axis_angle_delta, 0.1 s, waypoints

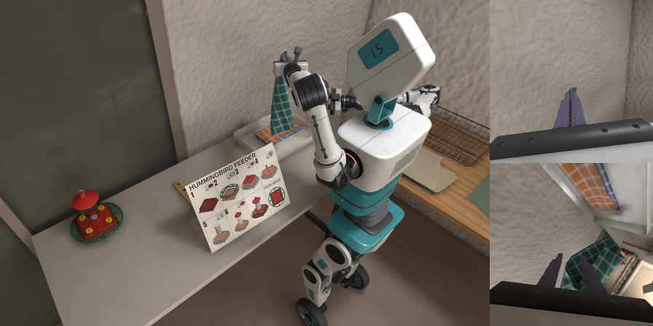R 528 -185 256, 79 61 -10, -60 71 -36, 45. L 559 -28 522, 80 -59 -14, -59 -81 0, 3. Base. Camera -314 923 1120, 56 -46 -69, -64 -77 0

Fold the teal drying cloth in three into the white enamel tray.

right position: 0.4 2.1 0.6; rotation: 0.17 -0.81 -0.56 7.0
left position: 1.6 0.6 0.0; rotation: -0.02 0.01 1.00 5.0; gripper: 0.0
base: 0.0 0.0 0.0
